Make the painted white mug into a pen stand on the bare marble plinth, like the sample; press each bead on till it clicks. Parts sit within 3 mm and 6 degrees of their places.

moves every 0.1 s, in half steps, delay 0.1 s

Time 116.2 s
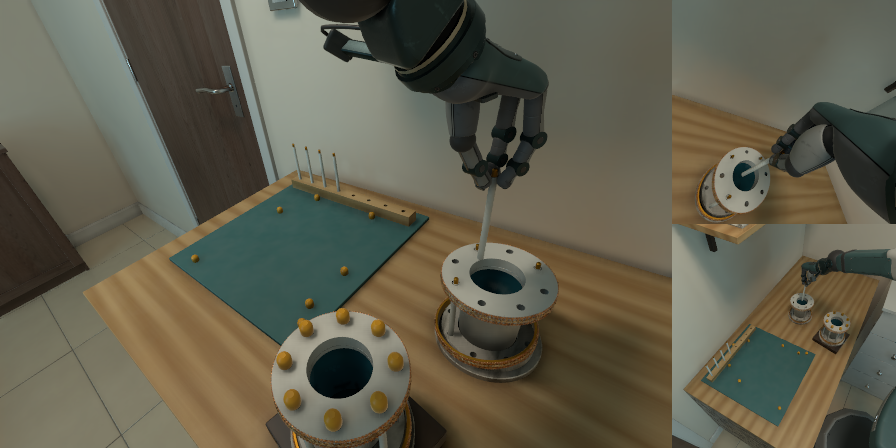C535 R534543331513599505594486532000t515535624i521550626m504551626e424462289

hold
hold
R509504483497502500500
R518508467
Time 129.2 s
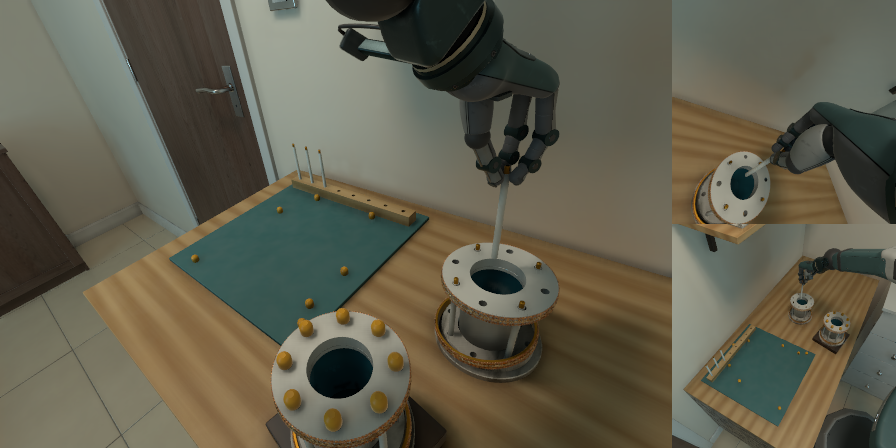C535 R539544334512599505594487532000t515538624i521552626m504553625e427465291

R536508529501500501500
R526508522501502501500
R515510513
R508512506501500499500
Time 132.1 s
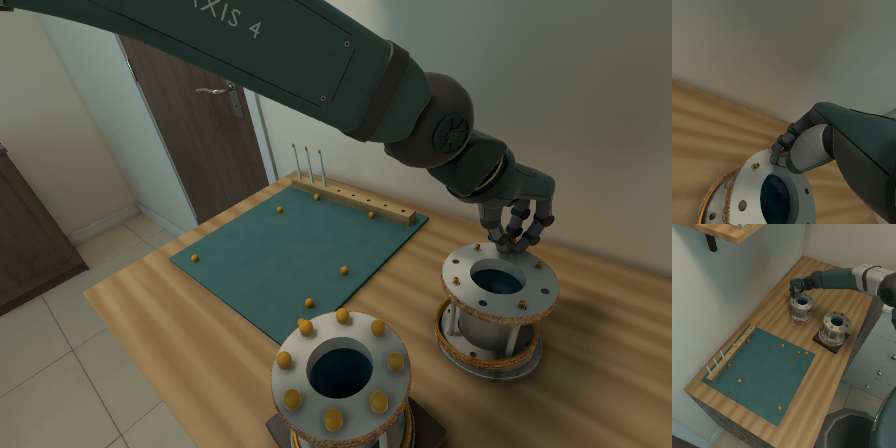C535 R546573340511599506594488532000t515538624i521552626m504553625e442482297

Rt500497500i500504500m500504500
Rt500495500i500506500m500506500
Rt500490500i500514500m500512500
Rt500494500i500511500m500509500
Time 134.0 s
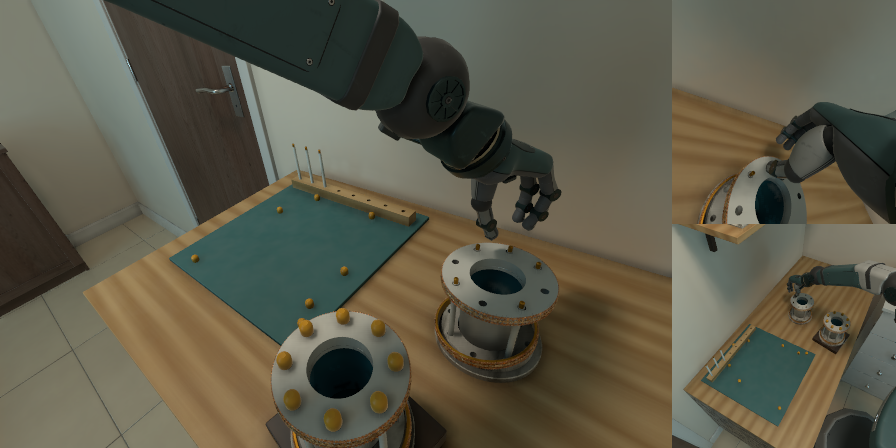C535 R544566343510599507594488533030t515524625i521569626m504570625e439478298

R441486583500484500500
R438494586499482499500
R438498589499482499500
R438500589500482500500
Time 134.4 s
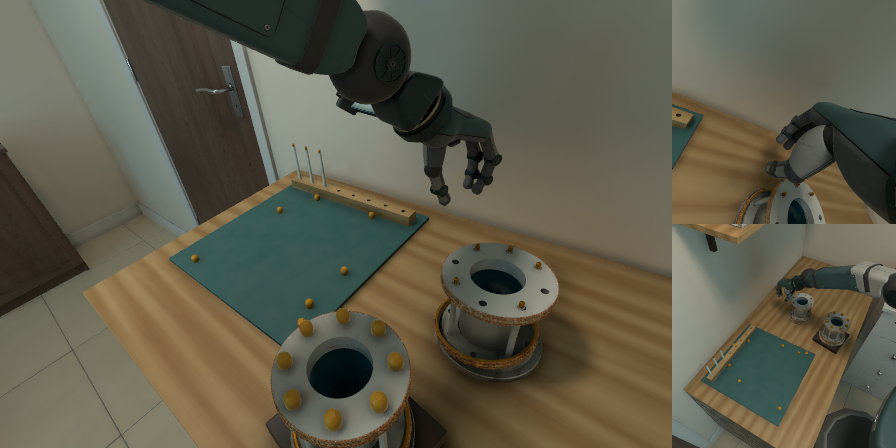C535 R533562360510599507589488544031t515524624i521570626m504570625e433475303

R438500589500482500500
R435500589500482500500
R435500589500482500500
R438500589501482499500
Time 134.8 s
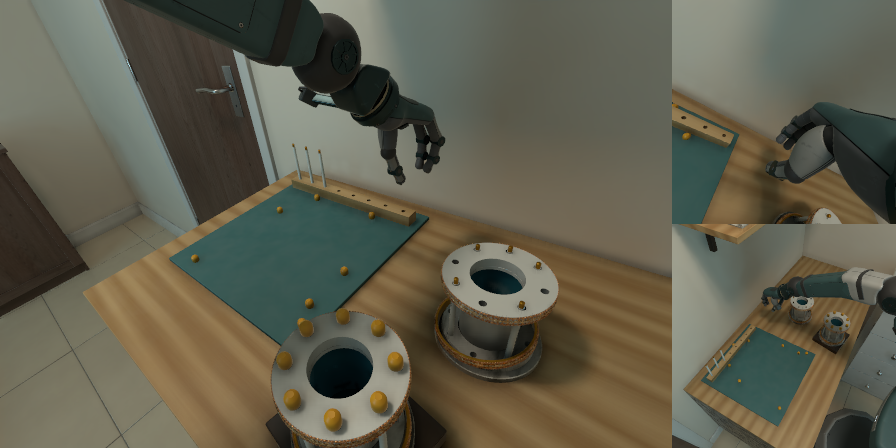C535 R520562378510599508582488556031t515524624i521570626m504570625e429474310

R438500589501482499500
R437500587500484500500
R435500589500484500500
R437498590501482499500
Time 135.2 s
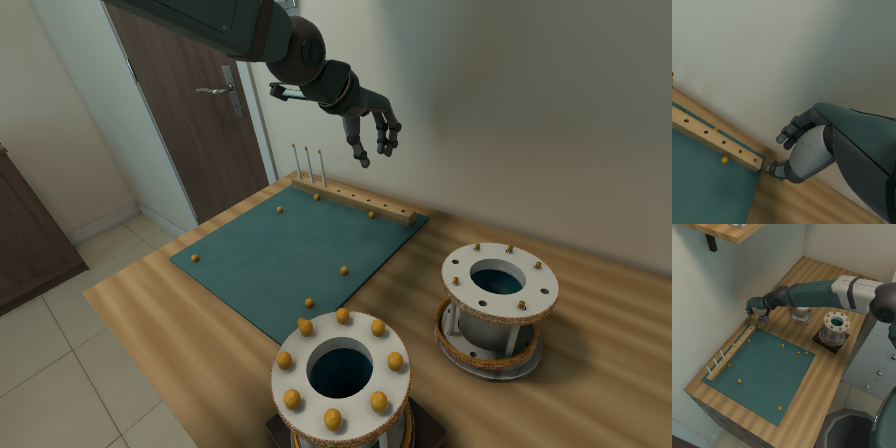C535 R507562397509599509574487566031t515524624i521570626m504570625e425476317

R437500587500482500500
R437500587500484500500
R438502586501484499500
R440506585501484499500
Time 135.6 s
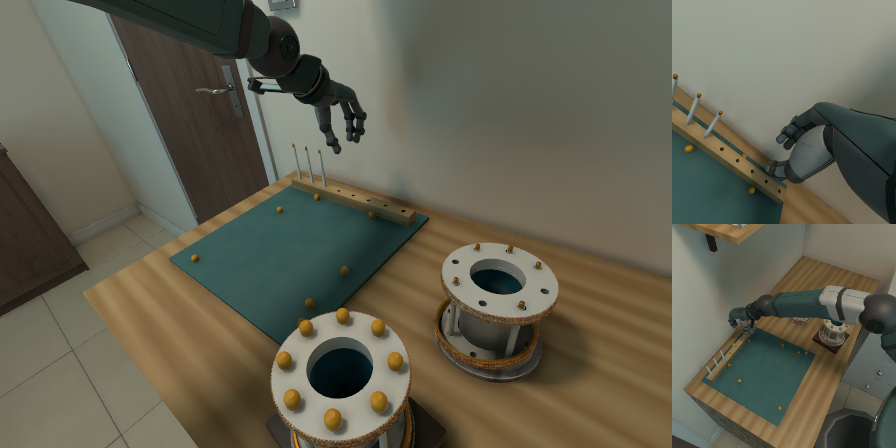C535 R493562419508599510564487576031t515524624i521570626m504570625e420482327

R443512579500486500500
R453518564500488500500
R463524549501492499500
R478526529
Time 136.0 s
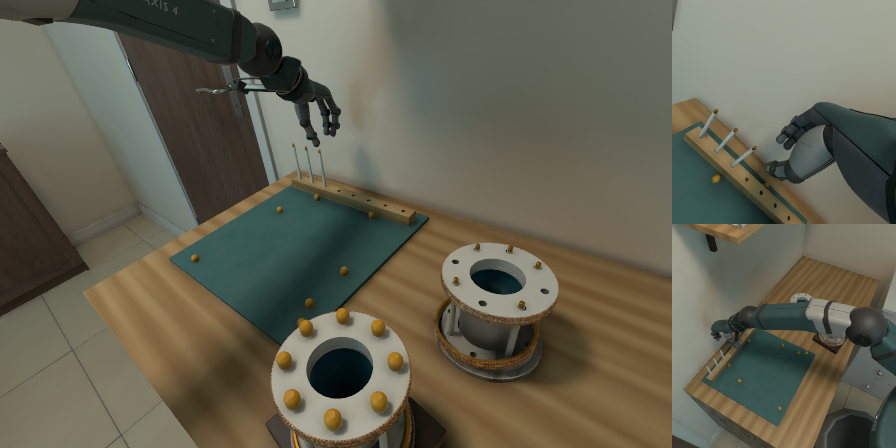C535 R483565433508599511556487582031t515524624i521570626m504570625e418487333

R488524514500498500500
R496516504
R499506501
hold
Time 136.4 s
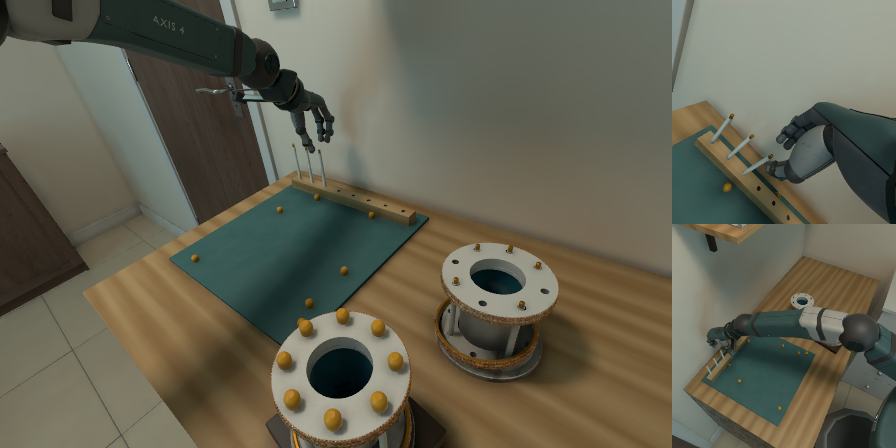C535 R480570437507599511554487583031t515524624i521570626m504570625e418491336

hold
hold
R499514501501500499500t500506500i500494500m500495500
R497528503
R499530501t500506500i500494500m500495500
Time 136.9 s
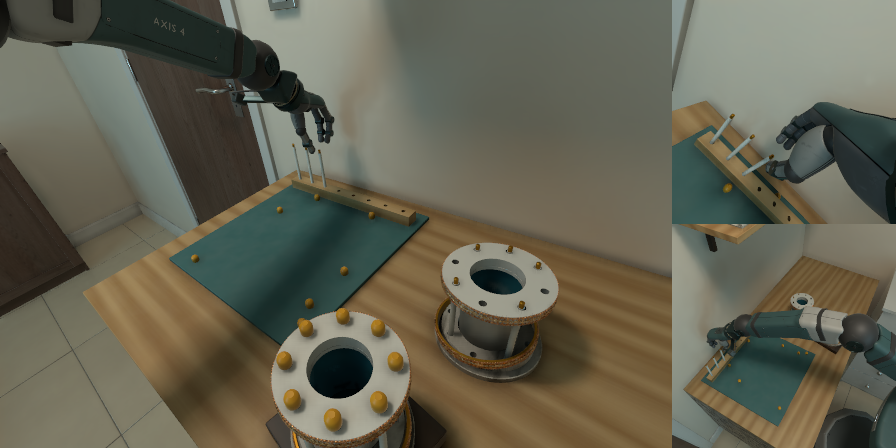C535 R480571437508599512554486583029t515525625i521568626m504569625e418491336

R499522499t500505500i500494500m500495500
R499512499t500504500i500494500m500495500
Rt500505500i500494500m500495500
Rt500505500i500494500m500495500
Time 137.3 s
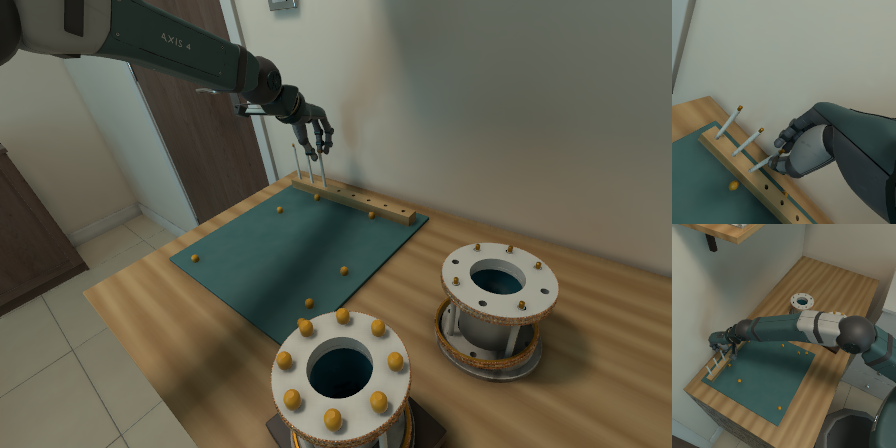C535 R480576437508599512554486583012t515533625i521559626m504561626e418493337

Rt500505500i500493500m500495500
Rt500505500i500494500m500494500
Rt500505500m500494500
Rm500495500
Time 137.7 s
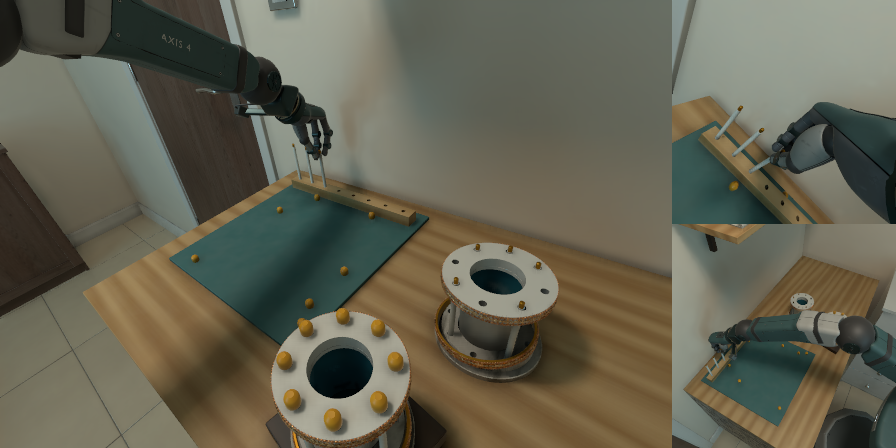C535 R480576438508599512554486583001t515538625i521553626m504556626e418493337

Rt500502499i500497499m500500499
hold
hold
Rm500499499
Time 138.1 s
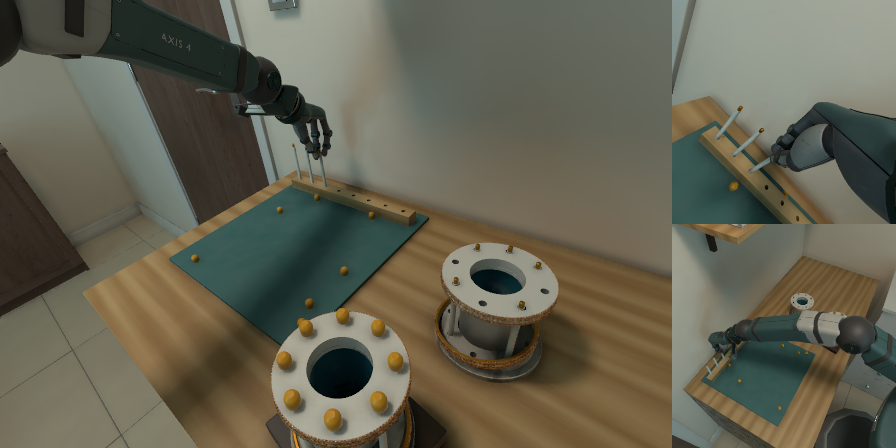C535 R480576438508599512554486583000t515539625i521550626m504555626e418493337

R500496500
R500480500
R501462499
R503448492
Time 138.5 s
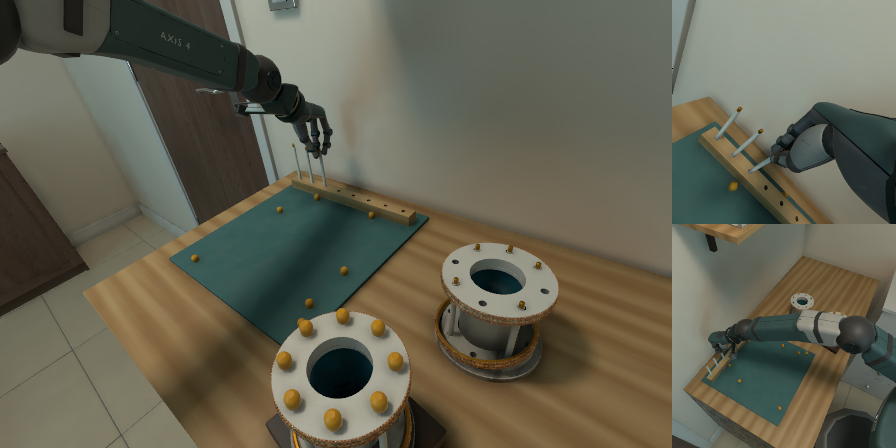C535 R480574438508599512554486583000t515539624i521550626m504555625e418493337

R510444482500502500500
R522446457500508500500
R536450433500510500500
R545460416500512500500
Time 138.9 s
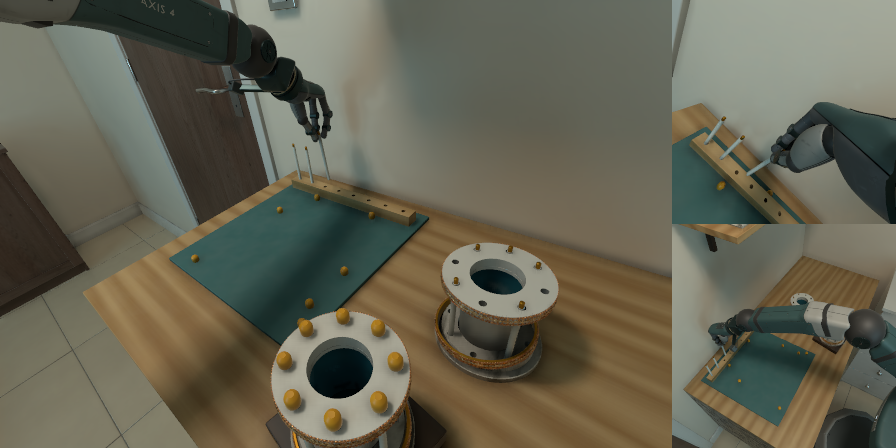C535 R483562431508599512557485581000t515539624i521550626m504555625e417482330

R549470409499514501500
R550476408499516501500
R550476408500516500500
R551476405500516500500
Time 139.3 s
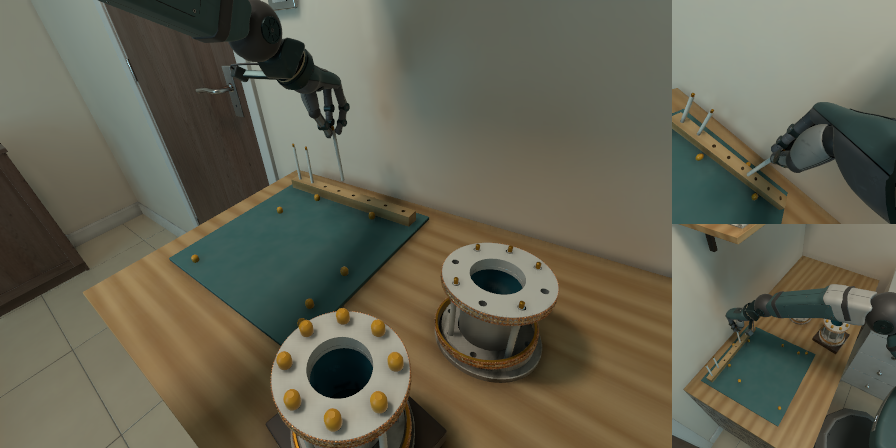C535 R493555412509599511565486574000t515539624i521550626m504555625e418472319

R551478405500516500500
R552478407499516501500
R552478407497516500500
R553476405499516499500
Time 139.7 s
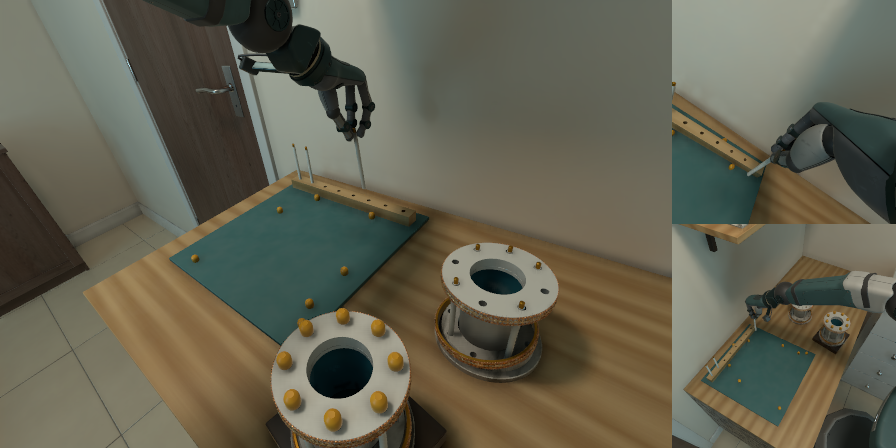C535 R501551394510599510573486567000t515539624i521550626m504555625e418468312

R552478404500518500500
R552478404499518501500
R552478407499518501500
R552478407500518500500
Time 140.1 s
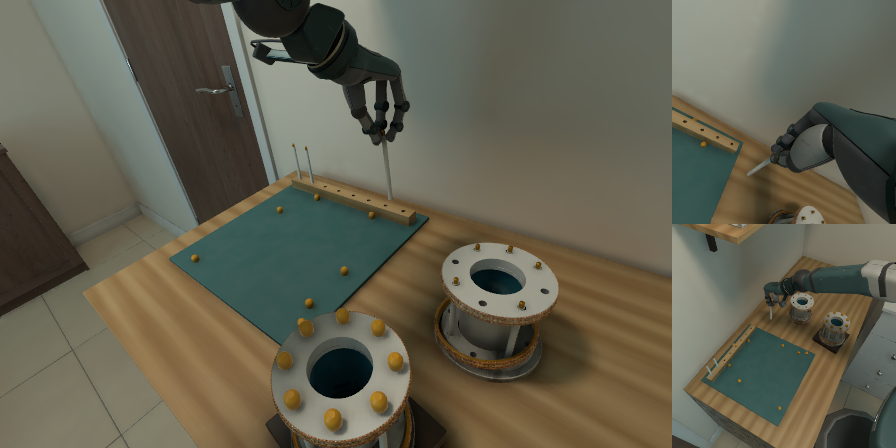C535 R512546374511599509581486557000t515539624i521550626m504555625e418463303

R552476404499518499500
R552478404499518499500
R551478405500518500500
R550484408500518500500
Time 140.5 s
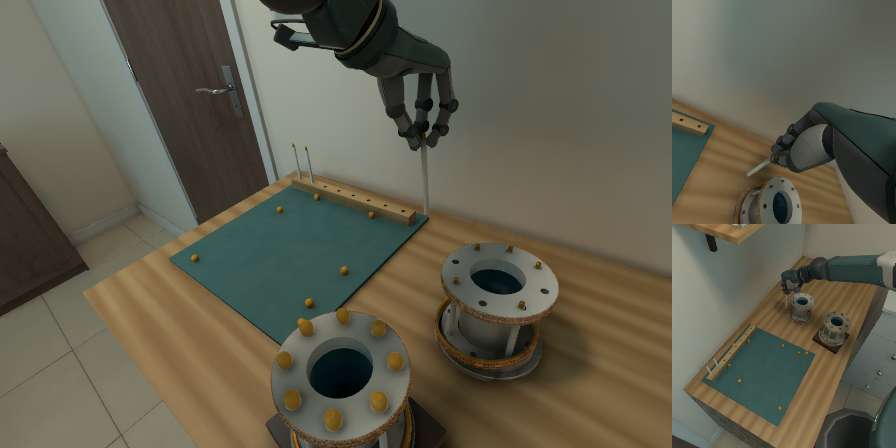C535 R522541354513599507588486546000t515539624i521550626m504555625e419461296

R546490412500516500500
R540502423499514499500
R531512440499510499500
R519520462499506501500
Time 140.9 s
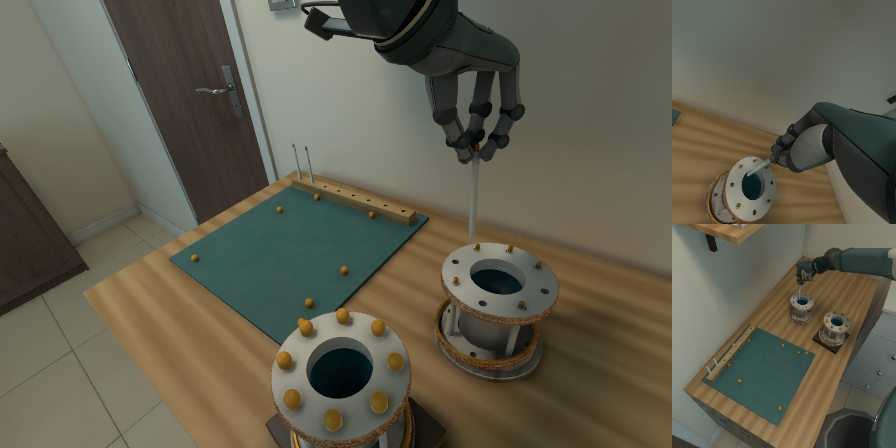C535 R531539336514599506593485535000t515539624i521550626m504555625e421461290

R509522480
R504514493500502500500
R502506496
hold
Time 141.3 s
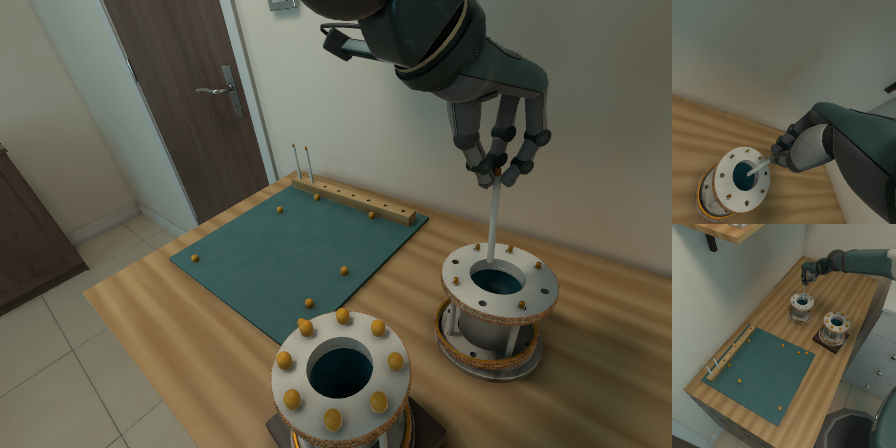C535 R534543331513599505594486532000t515539624i521550626m504555625e424462289

hold
hold
R495504480501506501500
R490508460503512506500
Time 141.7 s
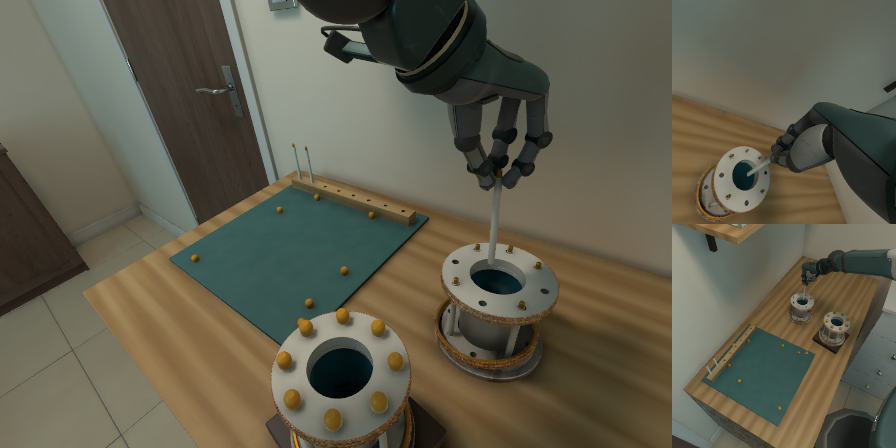C535 R534543330513599505594486531000t515539624i521550626m504555625e424462289

R488510453504514507500
R490510457504514507500
R492512469503510506500
R496512482
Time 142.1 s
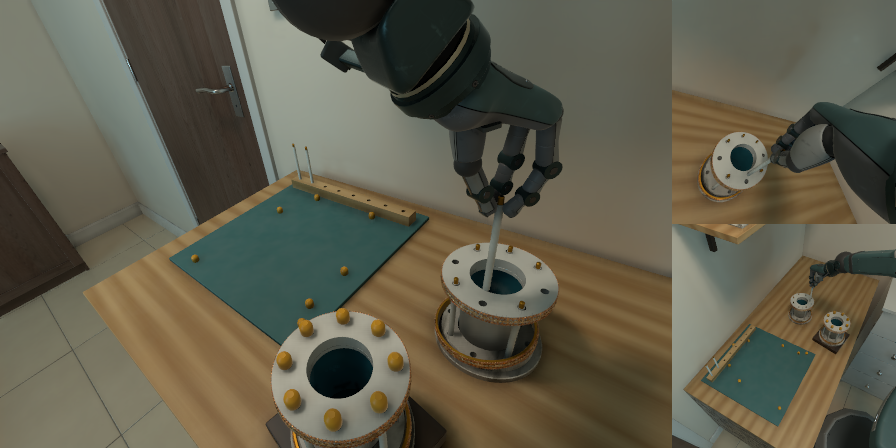C535 R531545321509599507597490521000t515539624i521550626m504555625e422460286

R499514493
R500514497
R500514500
R500512500
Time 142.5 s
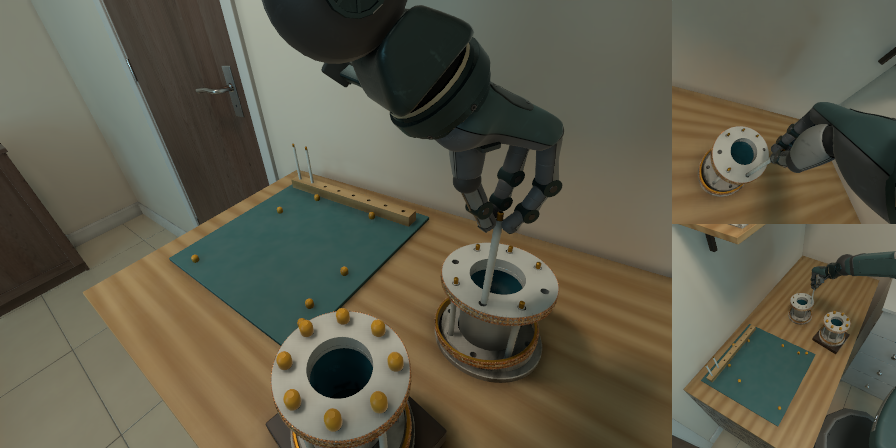C535 R531548320508599507597490520000t515539624i521550626m504555625e422460286

hold
hold
hold
R500522500501502501500
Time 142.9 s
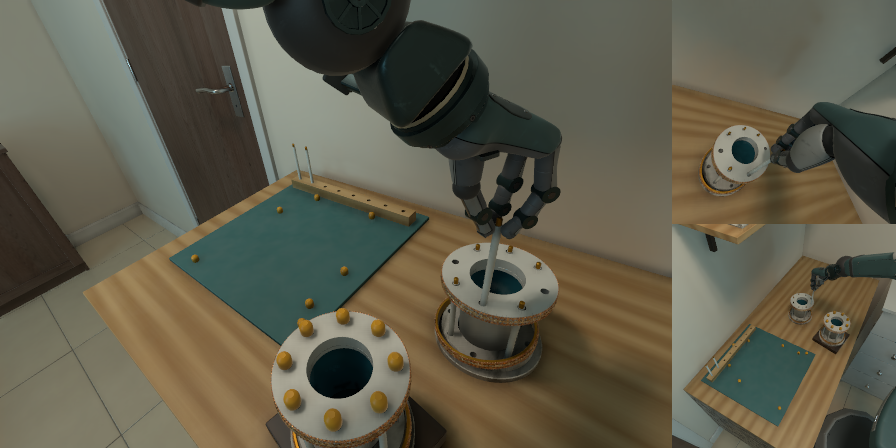C535 R531550320508599507597490520000t515539624i521550626m504555625e423461286

R500544500
R500564500
R499570499
R499564499
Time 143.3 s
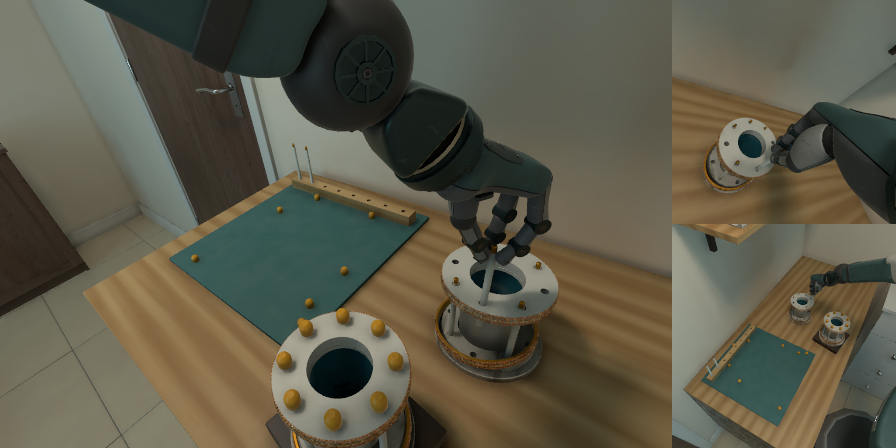C535 R531562320508599507598491519000t515539624i521550626m504555625e428464287

R499554499
R499538501
R500524500
R500516500
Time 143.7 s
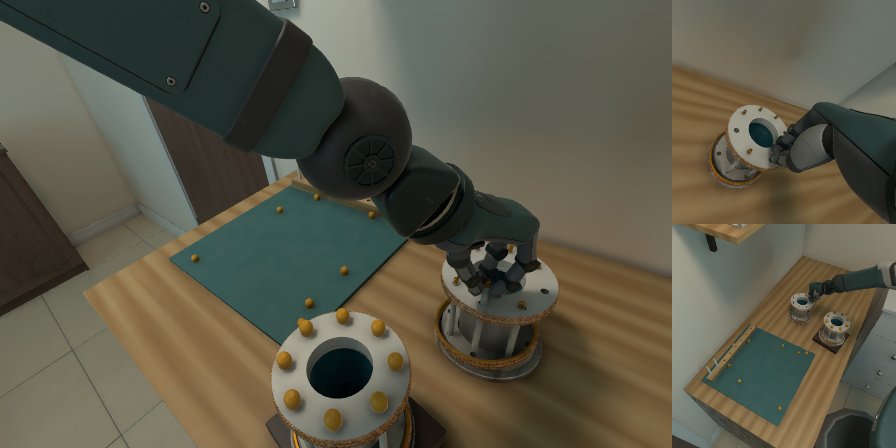C535 R531570320508599507598491519000t515539624i521550626m504555625e431467288

R500512500
R500508500
R500508500
hold
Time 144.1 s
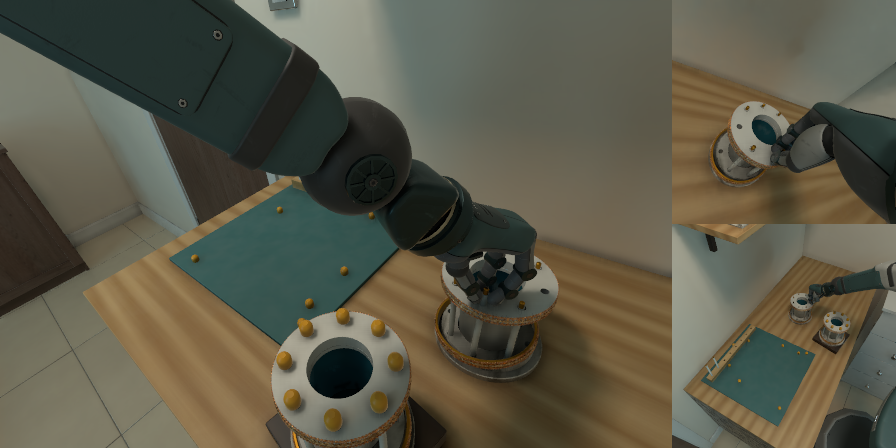C535 R531573320508599507598491519000t515539624i521550626m504555625e432469288

R500502500
hold
hold
Rt500501500
Rt499500500i500499500m500499500
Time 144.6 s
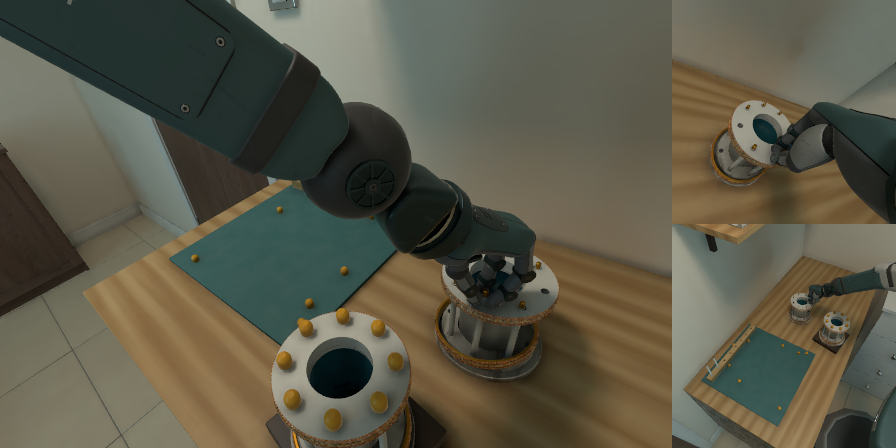C535 R531573320508599507598491519000t515539624i521550626m504555625e433469288

R500498500t500498500i500502500m500502500
Rt500496500i500505501m500505500
Rt500489500i501516501m500511500
Rt500492500i500519501
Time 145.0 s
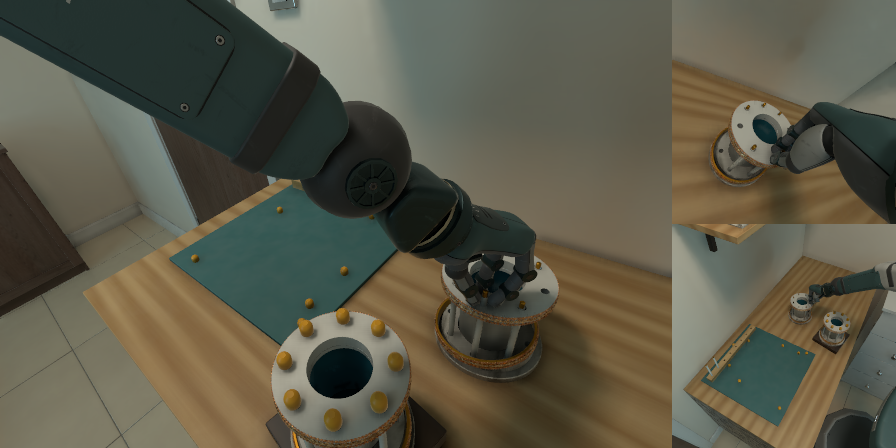C535 R531573320508599507598491519001t515537625i521549625m504557625e432469288

Rm500505500
Ri499503499
hold
Ri500498499
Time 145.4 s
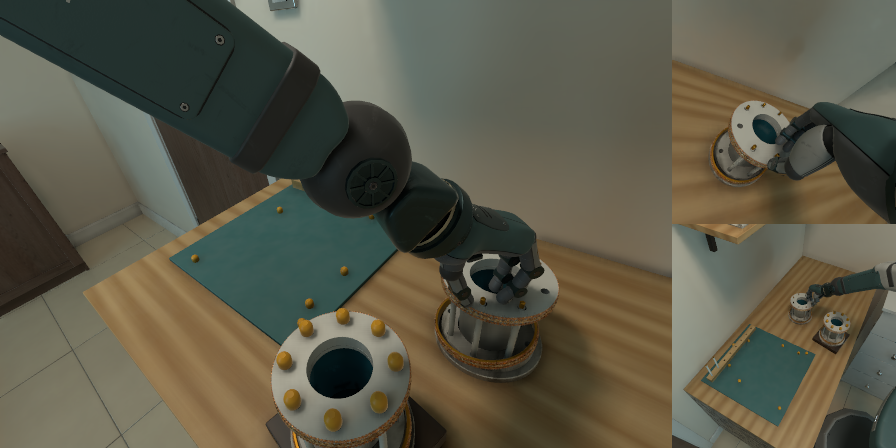C535 R531573320508599507598491519022t515529625i521566626m504565625e432469288

hold
R500498500
R500496500
R500496500
hold
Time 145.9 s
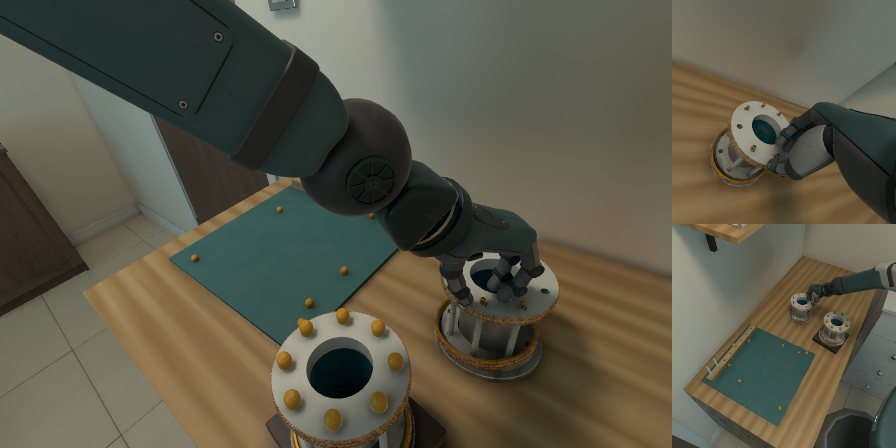C535 R531573320508599507598491519021t515529625i521565625m504565625e432468288

R500498500
hold
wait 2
R497480503t500495500i500505500m500505500
R493460513500498500500
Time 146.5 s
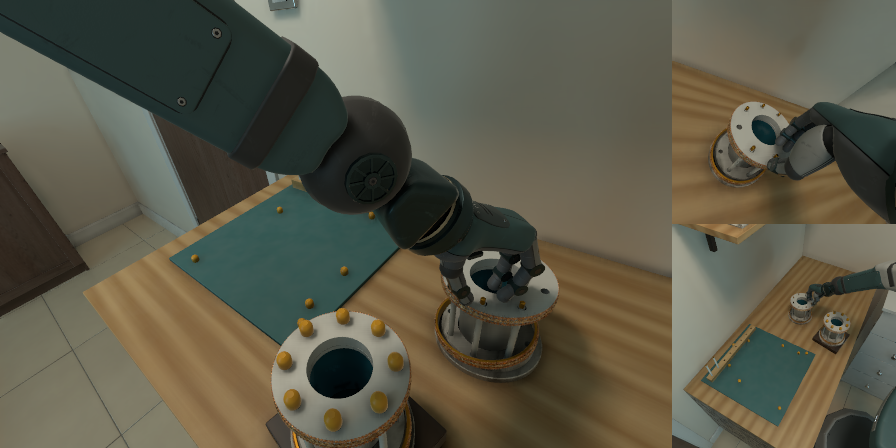C535 R530572320508599507598491519022t515528625i521565625m504565625e432468288

R479454539499492499500
R467464567499486499500
R458478587499482499500
R452488598499478499500
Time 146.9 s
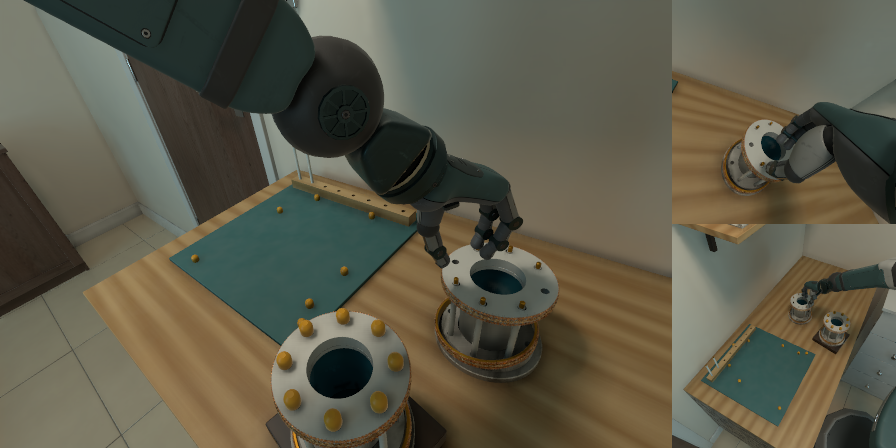C535 R525563332508599508595490529031t515524625i521570625m504570625e426464291

R449496603499478499500
R449500603500478500500
R449500603500478500500
R449500603500478500500
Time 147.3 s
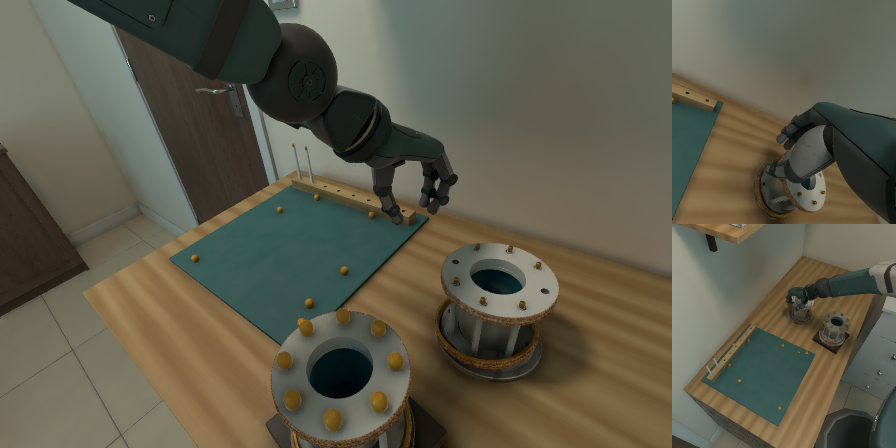C535 R514562354508599508589490544031t515524625i521570625m504570625e422464298

R448500602501480499500
R448500605501480499500
R448498605501478499500
R448498602499478499500
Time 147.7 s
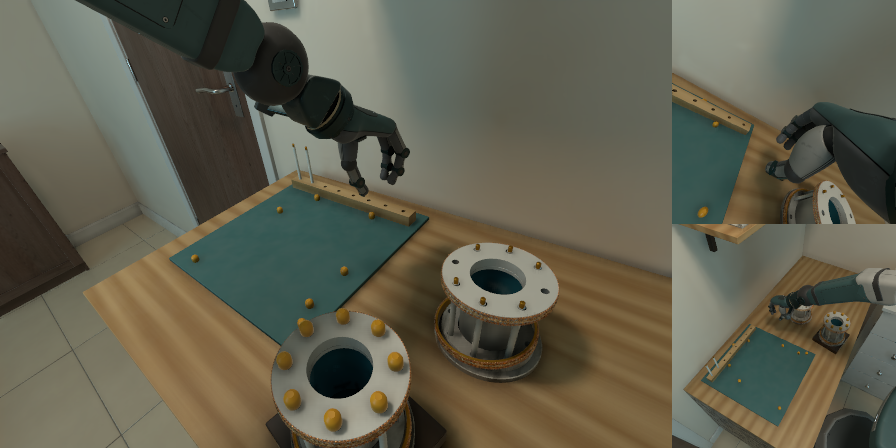C535 R505562373507599509582489556031t515524625i521570625m504570625e421465304

R448500602500480500500
R448500602501480499500
R448500602501480499500
R448498602501482499500
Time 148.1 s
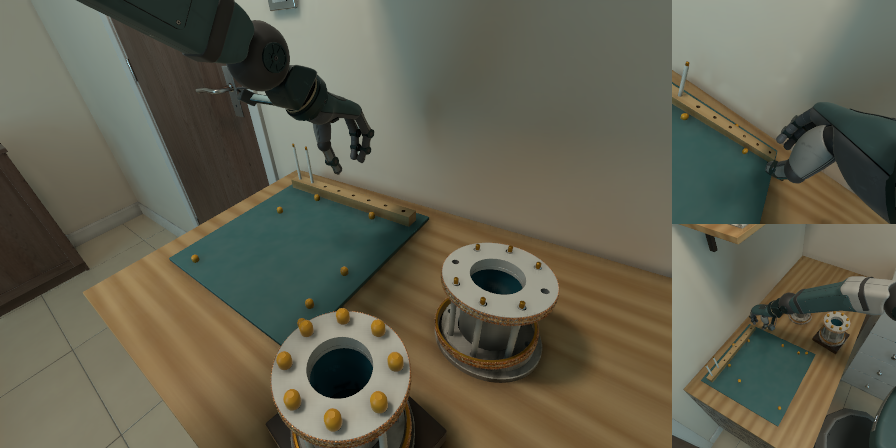C535 R494562398507599509571488569031t515524625i521570625m504570625e418470315

R448500602501482499500
R448500602501482499500
R448500602501482499500
R448500602501482499500
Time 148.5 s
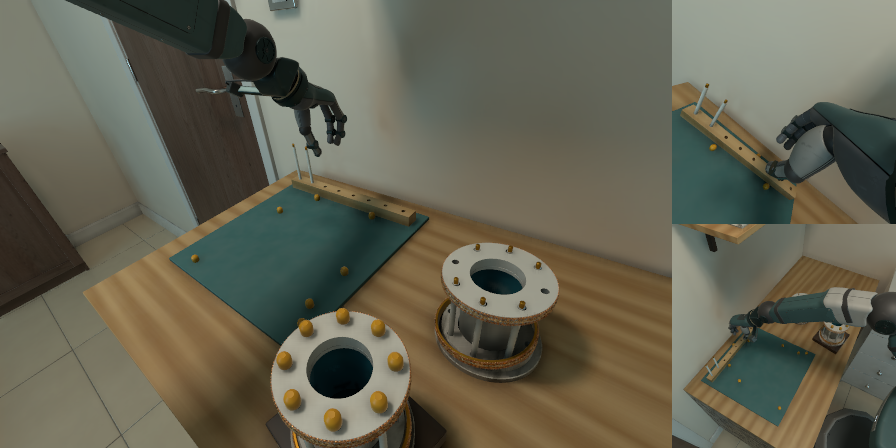C535 R485562417507599510563488577031t515524625i521570625m504570625e417475323

R448504599501484499500
R452510592501486499500
R460520577501488499500
R469526560501490499500
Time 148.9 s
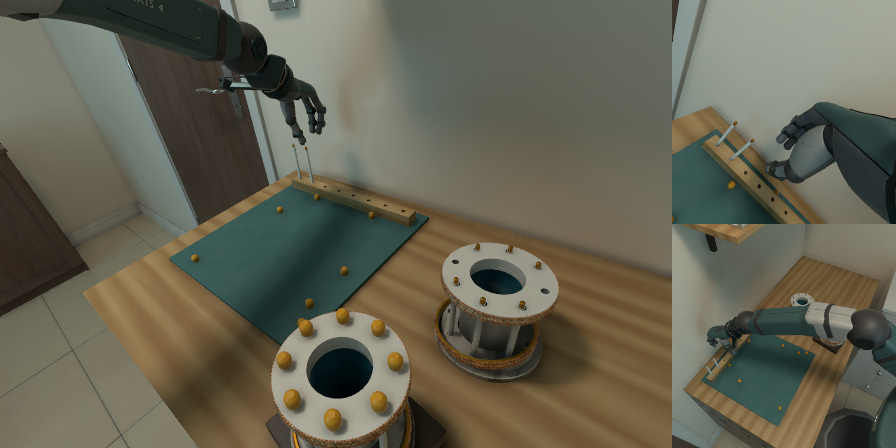C535 R475564437506599511553487584031t515524625i521570625m504570625e415485333

R481526538
R490524518501498499500
R497516506
hold
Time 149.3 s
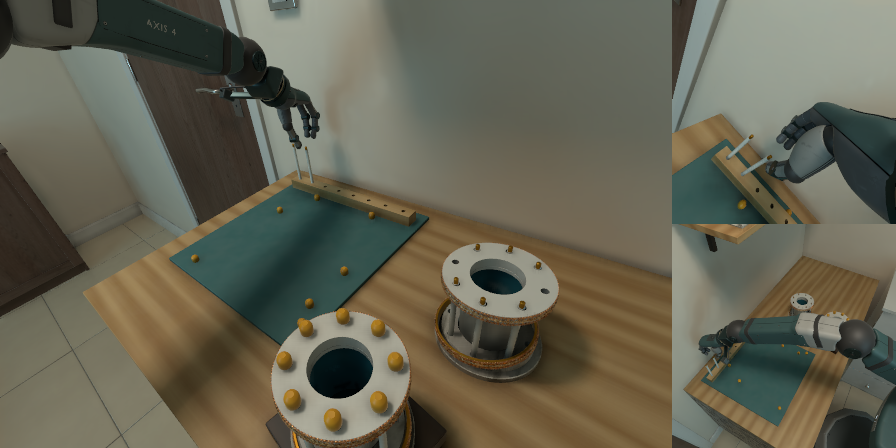C535 R472570444507599512550486586031t515524625i521570625m504570625e415493339

hold
hold
R497514500500500500500t500507500i500496500m500495500
R496528501
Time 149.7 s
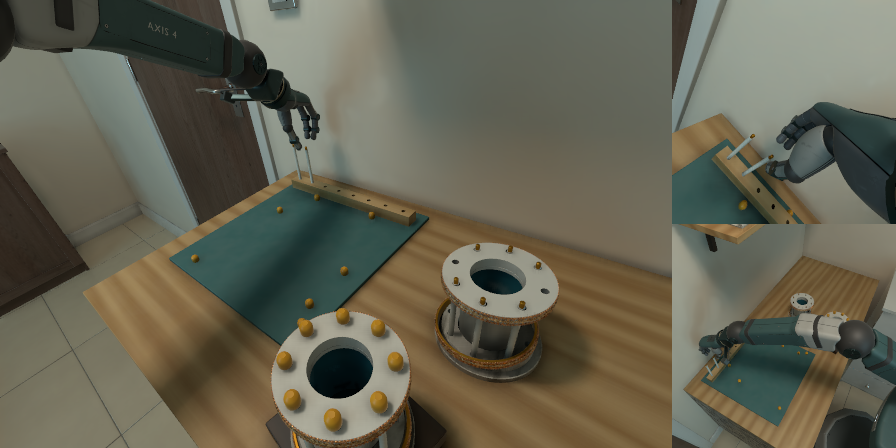C535 R472570444507599512550486585031t515524625i521570625m504570625e415493339

R497530503t500507500i500496500m500495500
R499522501t500505500i500496500m500495500
R500512500t500505500i500496500m500495500
Rt500505500i500495500m500495500
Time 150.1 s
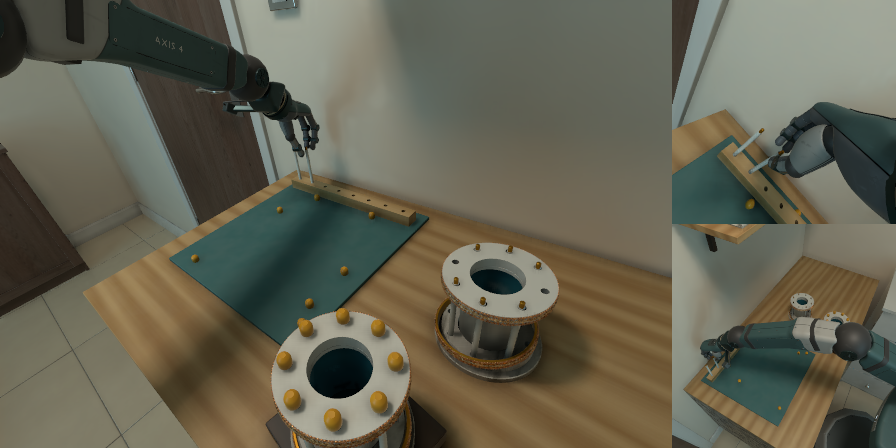C535 R471576445507599512550486586016t515532625i521564625m504563625e415496340

Rt500505500i500495500m500495500
Rt500505500i500495500m500495500
Rt500505500i500495500m500494500
Rt500506500i500495500m500494500
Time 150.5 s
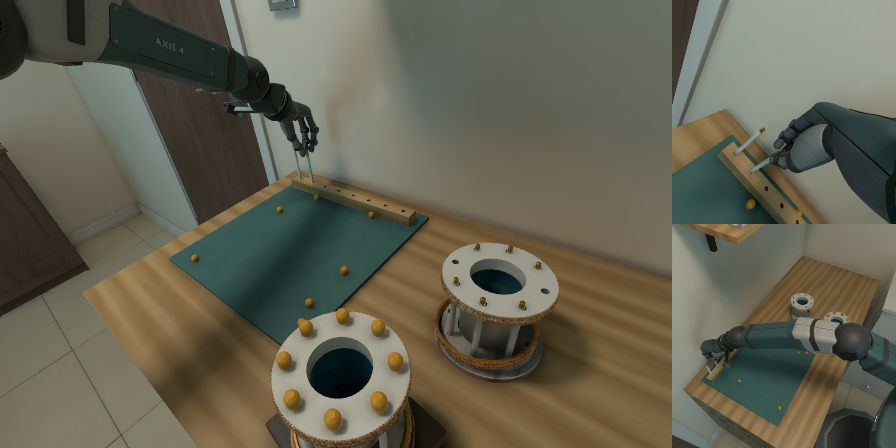C535 R471576445507599512550486586004t515538625i521558625m504557626e415496340

Ri500495500m500495500
Rt500503499i500499499m500499499
hold
hold
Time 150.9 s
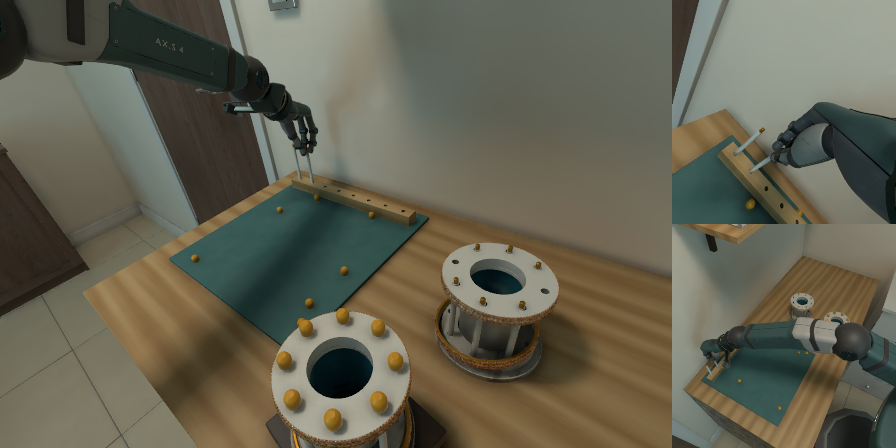C535 R471576445507599512550486586000t515541625i521555625m504553626e415496340

hold
R499498499
R500480500
R501460499
